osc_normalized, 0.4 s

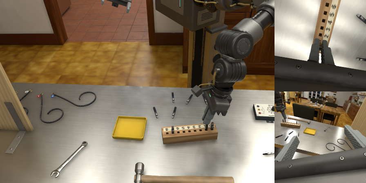R 442 1 303, 50 87 -7, 81 -43 40, 110. L 416 645 92, 23 -11 -97, -43 -90 0, 7. Camera 873 1136 771, -31 -71 -63, -88 46 -9

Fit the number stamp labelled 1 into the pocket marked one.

[0.000, 0.001, 0.000, 0.000, 0.000, 0.001, -1.00, -0.006, 0.004, -0.014, 0.000, 0.000, 0.001, 1.00]
